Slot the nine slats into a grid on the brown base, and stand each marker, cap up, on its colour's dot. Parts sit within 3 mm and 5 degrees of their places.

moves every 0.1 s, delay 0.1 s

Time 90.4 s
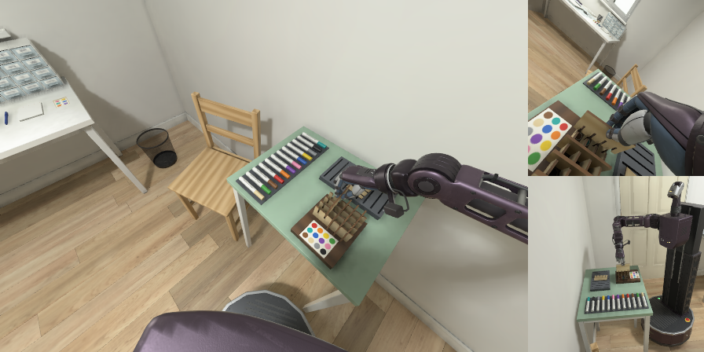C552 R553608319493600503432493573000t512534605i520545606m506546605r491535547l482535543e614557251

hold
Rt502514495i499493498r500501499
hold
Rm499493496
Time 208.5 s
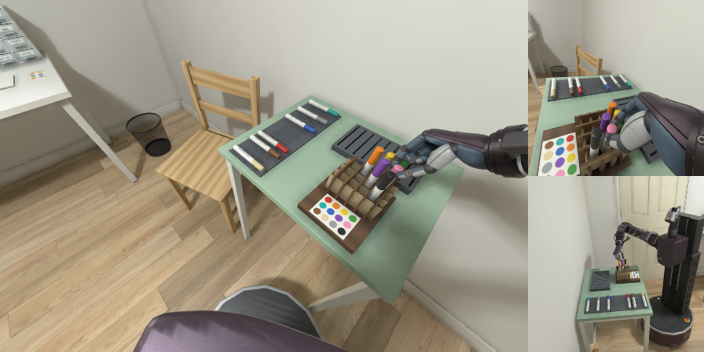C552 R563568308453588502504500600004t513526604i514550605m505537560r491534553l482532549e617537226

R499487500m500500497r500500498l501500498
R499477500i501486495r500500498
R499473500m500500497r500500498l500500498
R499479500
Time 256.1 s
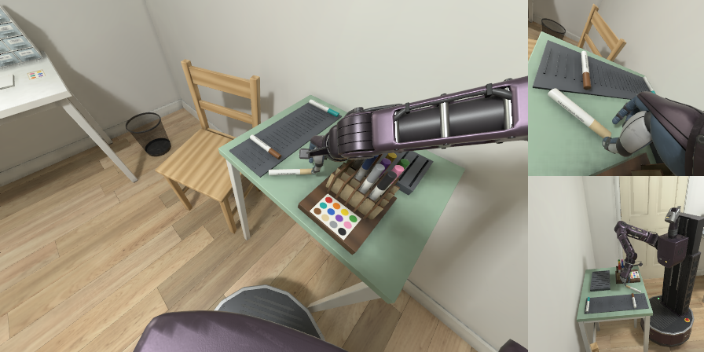C552 R532594333496600499496500600014t512521604i513558605m505536562r492534556l483533550e585517278

R498511500
R498515500
R498513500501500500500
hold
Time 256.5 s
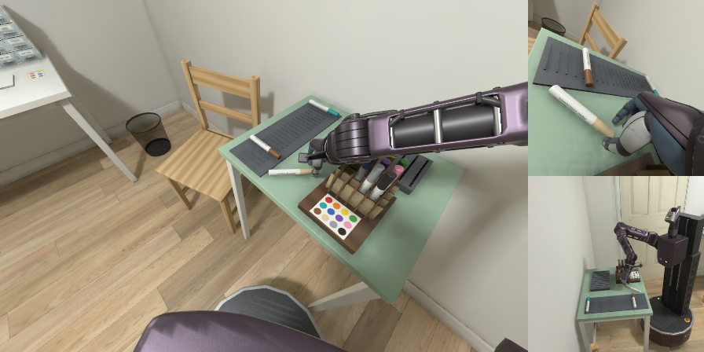C552 R532598333496600499496500600014t513521604i513558605m505536562r492534556l483533550e586520280

R499503499
hold
Rt500504500i500495500
R499500500
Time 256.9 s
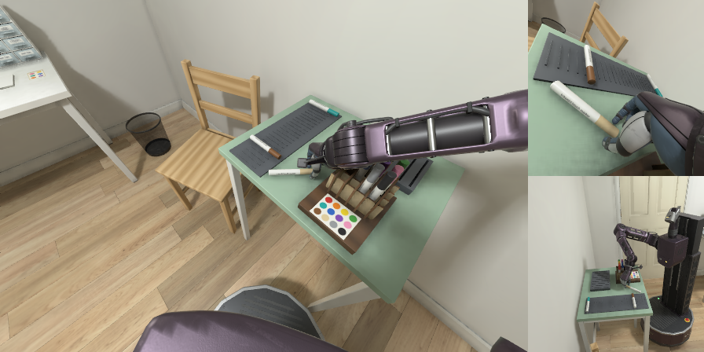C552 R532599333496600500496500600013t513522604i513557605m505536562r492534556l483533550e586521280

Rt500504500i500495500
Rt500503500i500495500
Rt500503500i500495500
Rt500503500i501495500
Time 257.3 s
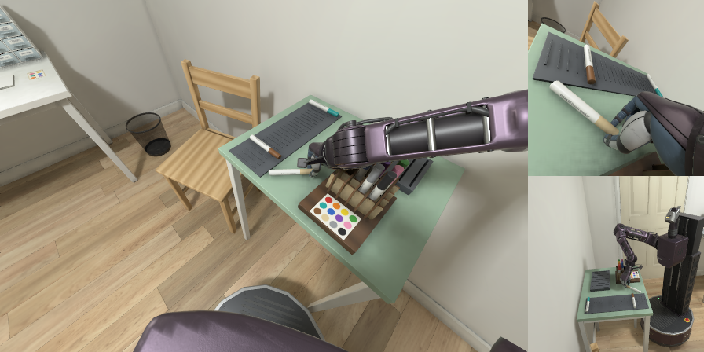C552 R532599333496600500496500600006t513525604i513552606m505536562r492534556l483533550e586521280

Rt500503499i501496498
Rt501508497i502491496m500500498r500500498l500500498
Rt501514495i502486494m500500497
Rr500500497l500500498
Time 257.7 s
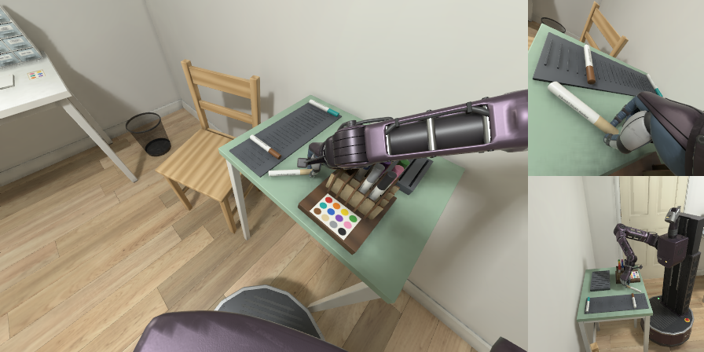C552 R532599333496600500496500600005t513526604i514550605m506536561r492534555l482533549e586521280

Rm500500497l500500498
Rr500500498
Rm500500497r500500498l501500498
hold
Rt502514496m500500497r500500498l500500498
hold
R498492501500501500500m500500498r499500498l500501498
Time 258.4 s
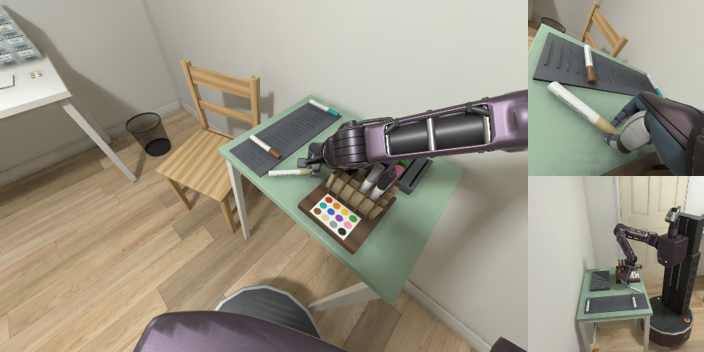C552 R532599333496600500496500600004t513527604i513550605m506537555r492534550l482533545e586521280

R497480504500504500500
R494472512500512499500m500501498r500501498
R489473523500523499500e468480511
R485481533500532500500e455487521
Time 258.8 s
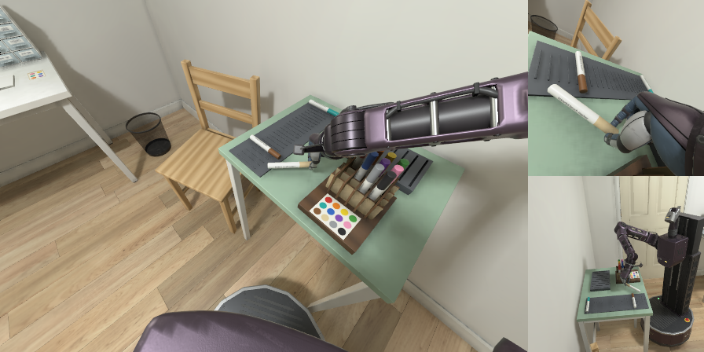C552 R531592336497600500505500600004t513527604i513550605m506537553r492534548l482534543e584517280

R483488538500536500500e452499527
R483496538500537500500e452511529
R484503537500537499500
R486510532501532499500
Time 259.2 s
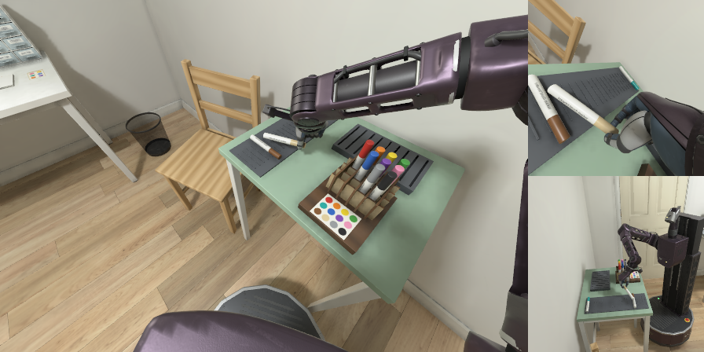C552 R525589349497600501549501587004t513527604i513550605m506538553r492535548l482534543e567516289

R488516524501524499500
R493517513501514500500
R497511505501506500500
hold
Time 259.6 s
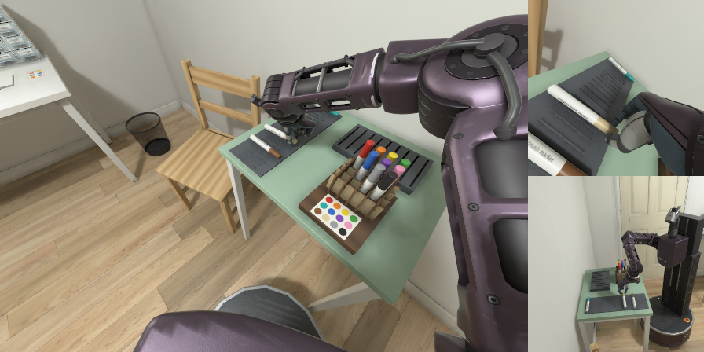C552 R522594358497600502572501570004t513527604i513550605m506538553r492535548l482534543e553524296

hold
hold
R501504500503501502500
R502508499506501505500
